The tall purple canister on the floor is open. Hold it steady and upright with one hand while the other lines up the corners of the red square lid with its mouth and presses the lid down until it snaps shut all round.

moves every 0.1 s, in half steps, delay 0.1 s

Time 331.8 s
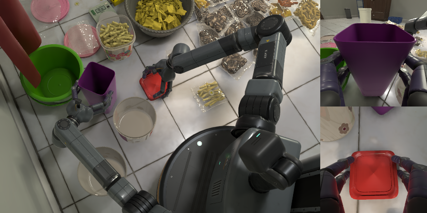C571 R517898416456587476452500588097t522440676i522557676m478576675r478423675e624767418 L452849387539530587591500459120t522571677i522432676m478433676r478569676e506805260

Rt500504500r500504501
Rt500504500m500497501
Rt500494500i500495500m500492502r500509502 Lt500491501i500518501r500477502
Rt500498500i500489499m500484502r500516503
Rt500504500i500482498m500477503r500524503
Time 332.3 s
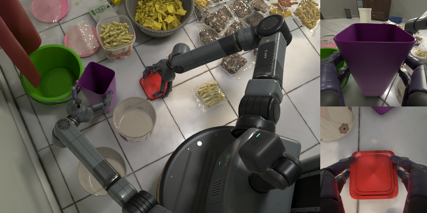C571 R517898416456587476452500588093t522441676i522553676m478576675r478423675e624767418 L452849387539530587591500459120t522571677i522432676m478433676r478569676e506805260

Rt500509500i500484498m500475503r500526503
Ri500490499
Ri500496500
hold
hold
hold
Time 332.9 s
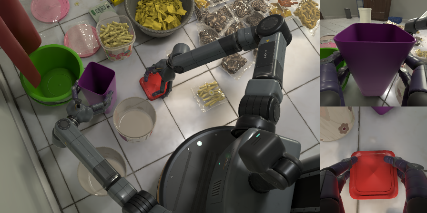C571 R517898416456587477452500588067t522449676i522536674m478575675r478423675e624767418 L452849387539530587591500459120t522571677i522432676m478433676r478569676e506805260

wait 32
R505506498
R505500498
R504492500
R504482502r500525503e456434522
R498474499e424406527
R497470496e428412520
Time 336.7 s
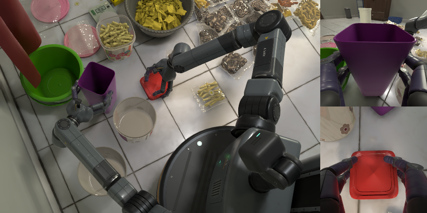C571 R518897416456587476453500588067t522449676i522535674m478575675r478424675e620759421 L452849387539530587591500459120t522571677i522432676m478433676r478569676e506805260

R502474496e451436507
R500482500e486470501
hold
R500500500
hold
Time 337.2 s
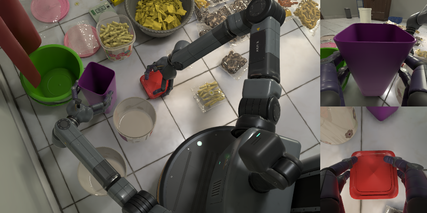C571 R518891416456587477453500588067t522449676i522535674m478575675r478424675e609745423 L452849387539530587591500459120t522571677i522432676m478433676r478569676e506805260

R500496500
R498486499
R498470499
R496454500
R494438499
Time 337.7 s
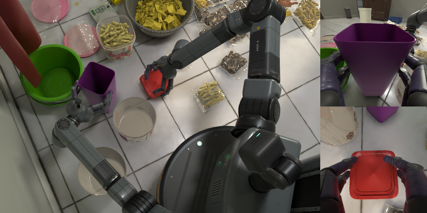C571 R518888416456587476453500588067t522449676i522535674m478575675r478424675e607741423 L452849387539530587591500459120t522571677i522432676m478433676r478569676e506805260

R489424499500494500500e495434488
R483410498500488500500e506436485
R477402496499484497500
R474400497499482497500
R472400496498480499500
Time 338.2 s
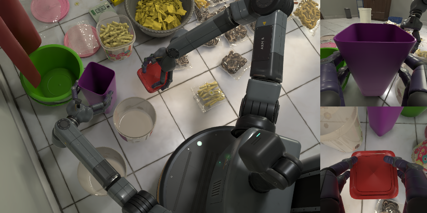C571 R514866416457587474447499585067t522449676i522535674m478575675r478424675e607723420 L452849387539530587591500459120t522571677i522432676m478433676r478569676e506805260

R472400496498478499500
R472400496498476499500e517474486
R470400497500476500500
R467400498500476500500
R461402497498476499500e506506501
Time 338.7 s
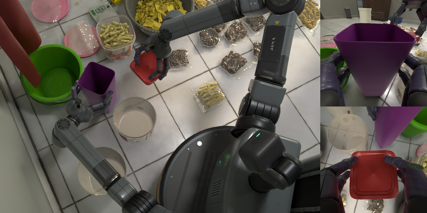C571 R507839414464587466431499572067t522449676i522535674m478575675r478424675e613714415 L452849387539530587591500459120t522571677i522432676m478433676r478569676e506805260

R447412493498474499500e484514509
R436428492498476499500e466524516
R439456491498482499500e463536521
R447480493500488500500e468546521
R452490496499490502500
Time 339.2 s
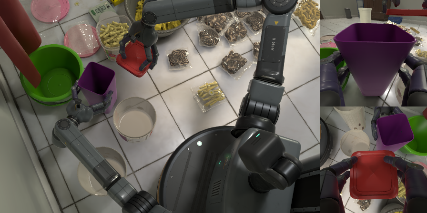C571 R493818412473587459417500556067t522449676i522535674m478575675r478424675e608718418 L452849387539530587591500459120t522571677i522432676m478433676r478569676e506805260

R452490496499490502500
R448492494501492503500
R445496493501492503500
R443500492499490502500
R440500492500490500500
